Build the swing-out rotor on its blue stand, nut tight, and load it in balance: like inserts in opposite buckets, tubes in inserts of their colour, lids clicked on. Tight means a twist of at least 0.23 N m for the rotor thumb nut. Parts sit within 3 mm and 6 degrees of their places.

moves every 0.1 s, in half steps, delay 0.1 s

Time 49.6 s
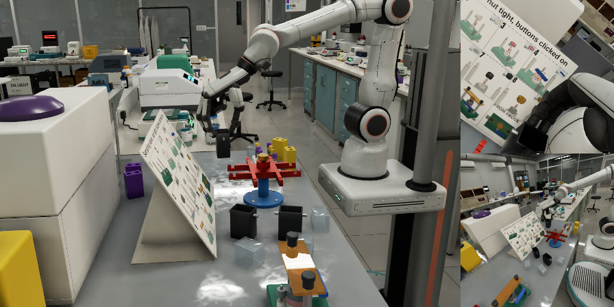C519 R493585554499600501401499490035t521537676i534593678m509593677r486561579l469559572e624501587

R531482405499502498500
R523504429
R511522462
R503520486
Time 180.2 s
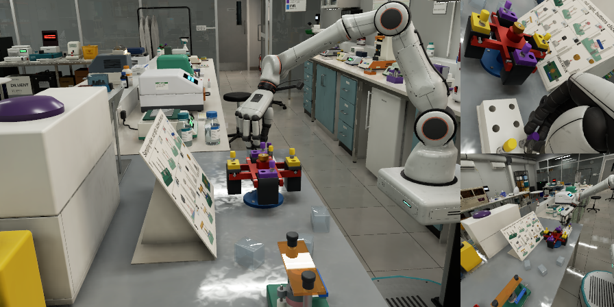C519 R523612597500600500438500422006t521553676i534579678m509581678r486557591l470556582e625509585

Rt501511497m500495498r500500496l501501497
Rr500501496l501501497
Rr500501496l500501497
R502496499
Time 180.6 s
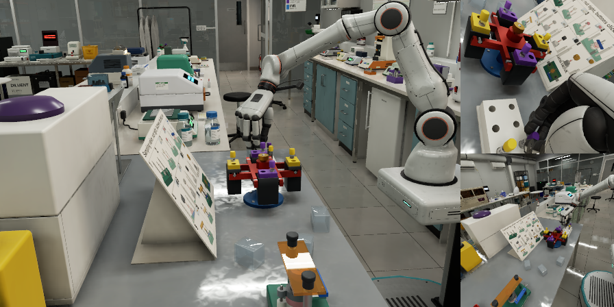C519 R523612597500600500437500422005t522554676i534580678m509580678r486557586l470557578e625509585

R502494499r499501496l500501497
R502484500
R502464500r500501497l500501497
R503440497r500502498
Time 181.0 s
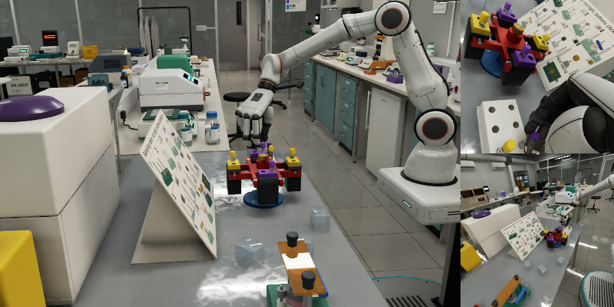C519 R523610597500600500437500422005t522554676i534580678m509580678r486558582l469559574e627508585

R500420490500498500500
R498412473500494500500
R495416452500488500500t500511497r499502499
R492430430500484498500
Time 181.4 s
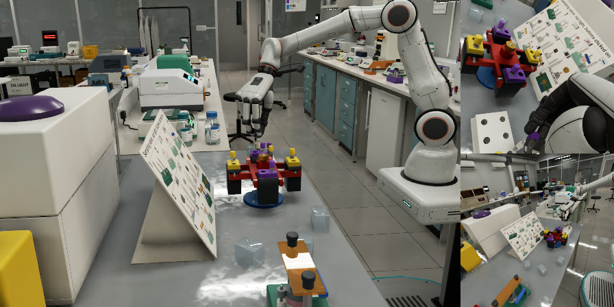C519 R522593594499600500440500420005t522554676i534580678m509580678r486560580l469559572e631506581

R490444415500482498500
R487454408498480500500
R488456406498480500500
R489462411498480500500
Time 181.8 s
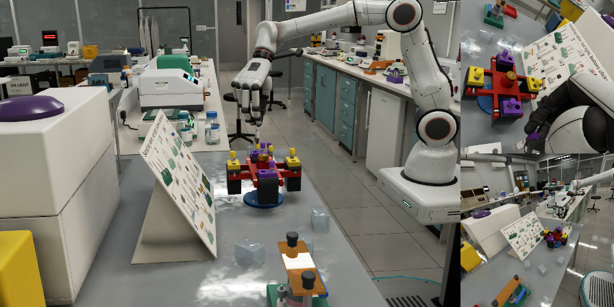C519 R520582576500600501451501413005t521554676i534580678m509580678r485561579l469559572e629506577

R489466409498480500500
R493488428498484500500
R496510456498490500500
R498520481
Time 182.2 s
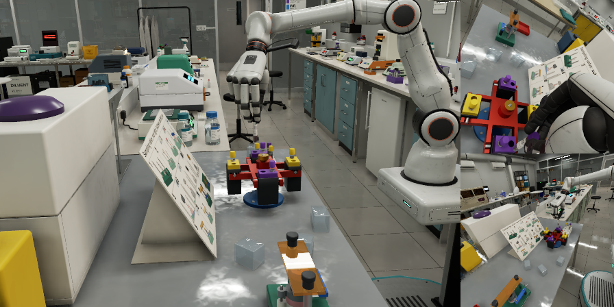C519 R517576559500600501463501407005t521554676i534580678m509580678r485561579l469559572e626507574

R501512496498498501500
hold
hold
R502498500
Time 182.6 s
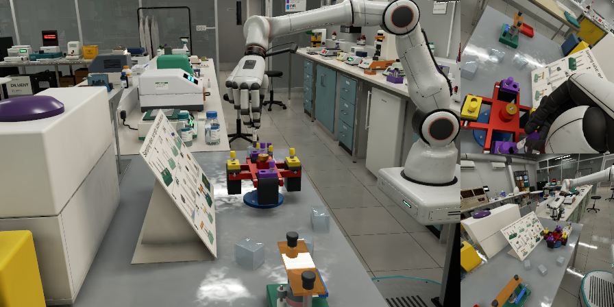C519 R517579557500600500465500406005t521554676i534580678m509580678r485561579l469559572e625507574

R502506500
R503516503
R503528503498500501500
R503534503
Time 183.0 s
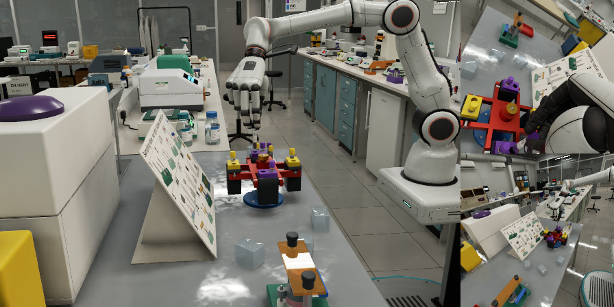C519 R517581557500600500465500406005t521554676i534580678m509580678r485561579l469559572e625507574

R501540502
R501550502
R502550500
R504538501
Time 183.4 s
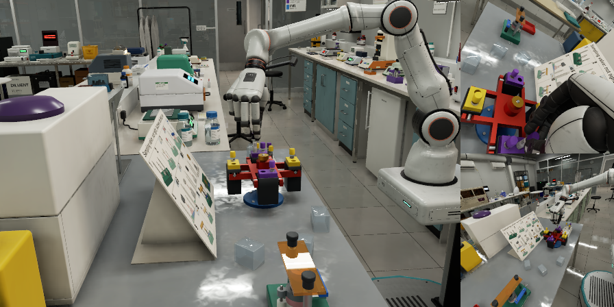C519 R517590557500600499465499406005t521554676i534580678m509580678r485561579l469559572e624508575

R504522501
R502508500
hold
hold
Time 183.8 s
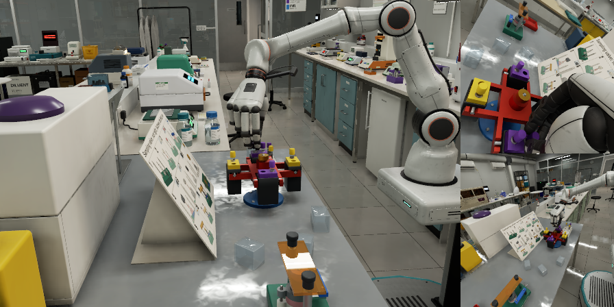C519 R517596557500600499465499406005t521554676i534580678m509580678r485561579l469559572e623508575

hold
hold
Rt500508497i499495498m500496498
R502496500t500503499i500498499m500499499
Rt500499500i500501500m500501500
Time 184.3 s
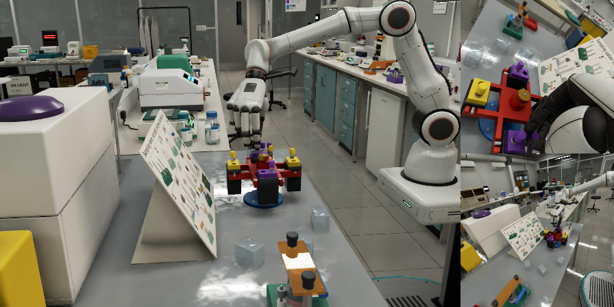C519 R517596557500600499465499406006t521553676i534580678m509581678r485561579l469559572e623508575

Rt500499500i500502500m500501500
Rt500498500i499502500m500502500
Rt500498500i500502500m500503500
Rt500495500i500505500m500505500r500499502l500499502
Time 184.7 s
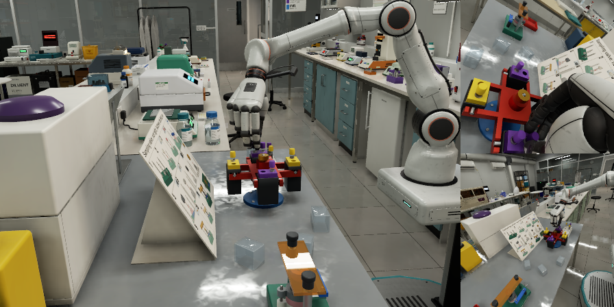C519 R517596557500600499465499406011t521551677i533583678m509583678r485561579l469559572e623508575

Ri500504500
R504498501i500502500m500501500r500497508l501497507
Rr500498505l501498505
Rr501496506l502497505
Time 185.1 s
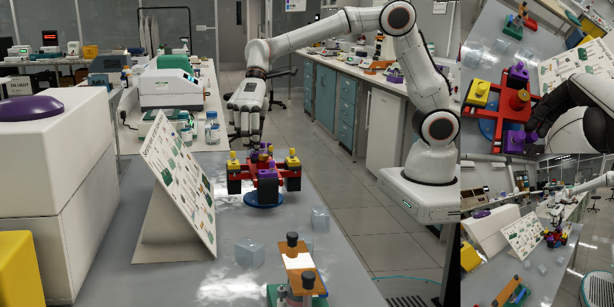C519 R517596557500600499465499406018t521547677i534586678m509586678r486558586l469556578e623508575

Rr501498505l501498504
hold
Rr500500503l500500502
R502486500t500497500i500503500m500503500r499501502l500501502
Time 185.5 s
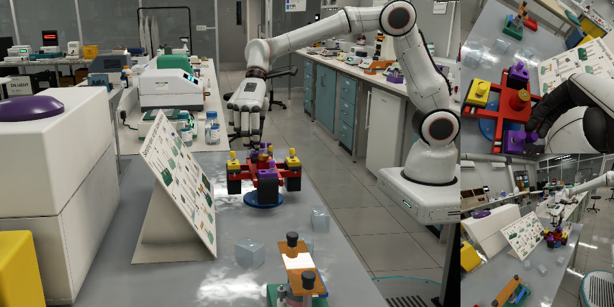C519 R517596557500600499465499406018t521547677i534586678m509586678r487556591l470554582e623508575

R503468503r499501502
R507452514500504500500l500501502
R513446530500512500500
R523462551500522500500r500500501
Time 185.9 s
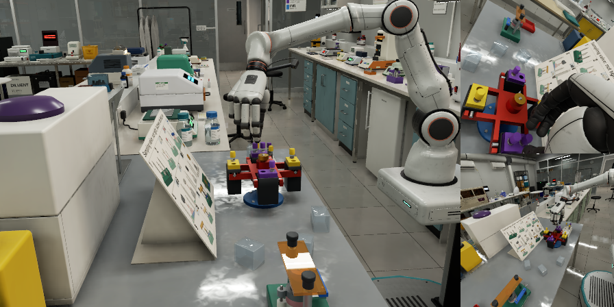C519 R518589559499600499463499407024t521544677i534589678m509589678r486557593l469555584e625507575

R531496569500528498500
R534518580500532498500l501500500
R534520582502534499500
R536518583502532500500
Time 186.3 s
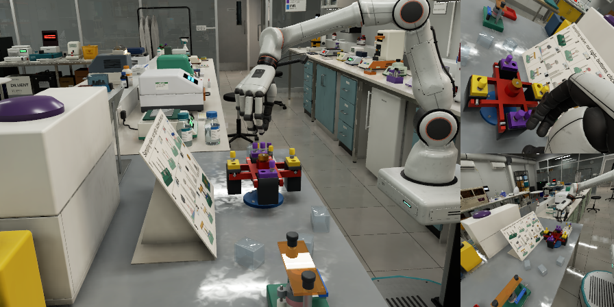C519 R525589576500600499441499419024t521544676i534589678m509589678r486557594l470556585e636504576

R534526580502532500500
R533538576502530499500
R529548567502528499500
R522546553502522500500
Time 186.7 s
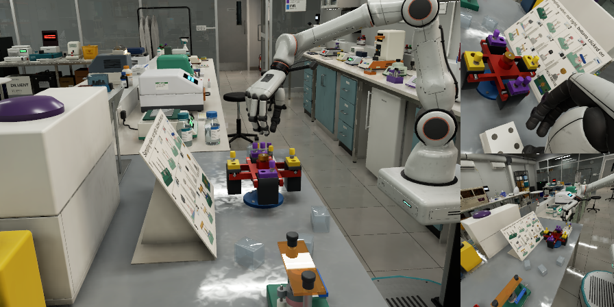C519 R532597592500600499424499435024t521544676i534589678m509589678r486557594l470556585e643502577

R518538537504514501500
R509522521504508499500
R504508509
hold
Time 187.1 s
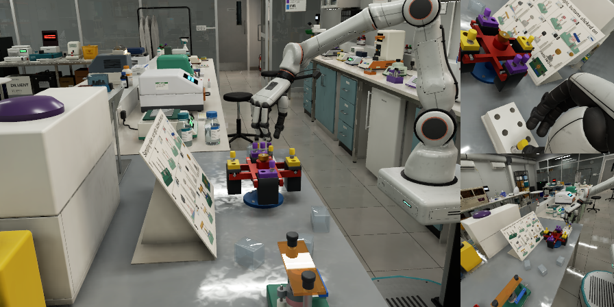C519 R534603598500600500419500441024t521544676i534589678m509589678r486557594l470556585e643502578

R502500499
R500500498500500500500
R500508498t501505500i500495500m500495500
R502524499
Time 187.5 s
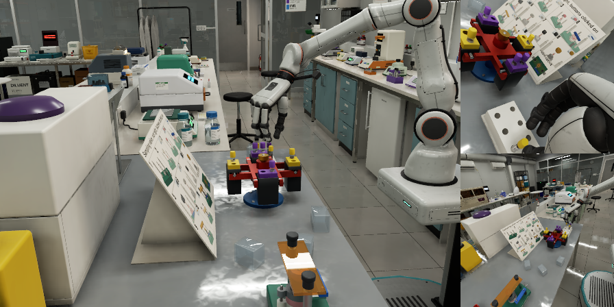C519 R534603598500600500419500441024t521544676i534589678m509589678r486557594l470556585e643502578

R503536497i500494500m500495500
R502538499t500504500i500494500m500495500
R500528500t500504500i500494500m500495500
R502518500t500504500i500494500m500495500
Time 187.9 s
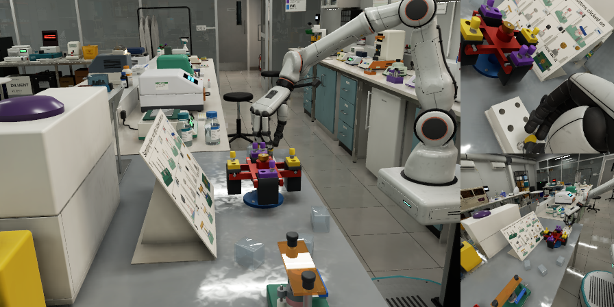C519 R534611598501600500419500441009t522551677i534580678m509581678r486557594l470556585e640503579

R502508500t499500500i500498500m500499500
R502504500t500505498i499498498m500498498r500500499l500500499
Rt501510497i499496498m500497498r500500496l500500496
Rt502513496i499495498m499495498l501500496
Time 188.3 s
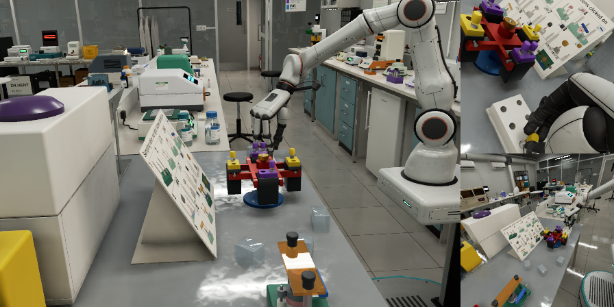C519 R534612598500600500419500441007t521551676i534579678m509580677r486557593l470556584e640503579

Rr500500496l501501496
Ri498494498m500494498r500500496l501501496
R500496500t501511497i498493498m500495498r500501496
Rr500501496l501501497
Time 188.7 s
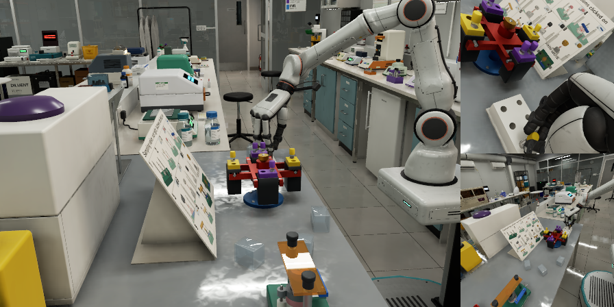C519 R534612598500600500419500441005t522553676i534579678m509579678r486557587l470557578e640503579

R502496499r500501496l500501497
R502484499
R502460500r500501496l500501497
R499432496
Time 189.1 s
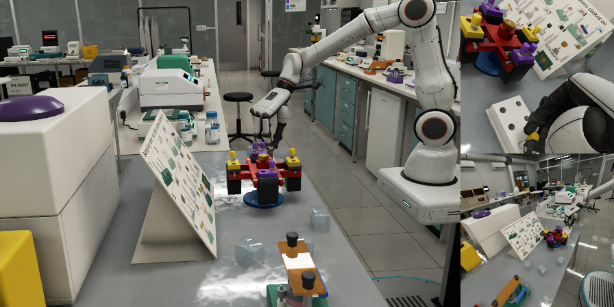C519 R534610598500600500419500441005t522553676i534578678m509579678r486558583l470558575e641503579

R495410486
R487404468500502500500r499502499l500501499
R476416447500506500500
R466430428500506500500
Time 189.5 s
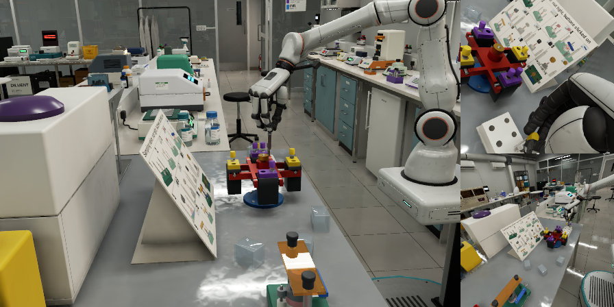C519 R532591593500600500418500442005t521553676i534578678m509579678r486559580l469559573e646501575

R461442416500506500500r500502499
R458448412500508500500
R456450409498508500500
R458448410498508501500
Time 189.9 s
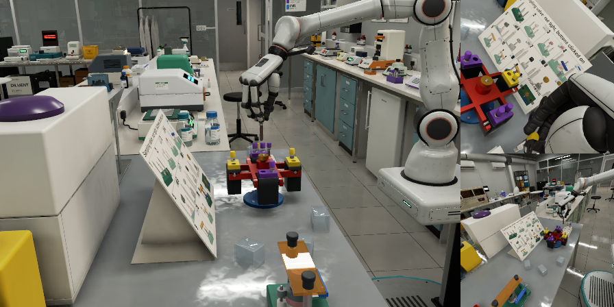C519 R523579575501600501415501447005t521553676i534578678m509579678r486561580l469559572e647501572

R459450412500508502500
R458448410500508502500
R458450412498506501500
R458450410497506503500
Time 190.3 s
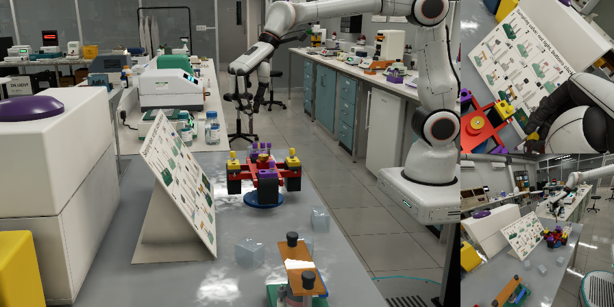C519 R512567553501600500412501453005t521553676i534578678m509579678r486561580l469559572e641502569

R458448410499508504500
R459466412500508502500
R462502419500508502500
R471542440
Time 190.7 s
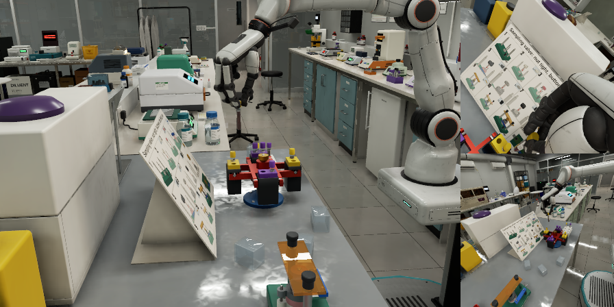C519 R503561534501600501409501458005t521553676i534578678m509579678r486561580l469559572e632505565

R489578471
R499586496
R503572505
R503542505
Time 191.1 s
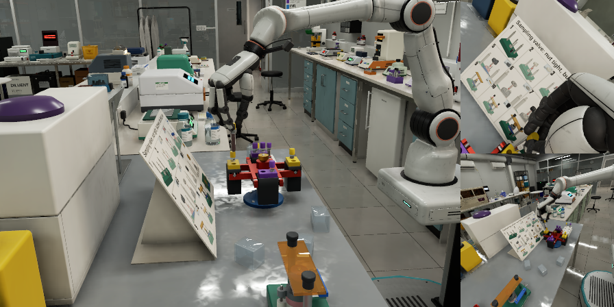C519 R501575530501600501409501458005t521553676i534578678m509579678r486561580l469559572e630505564

R503518505
hold
R503498503
hold
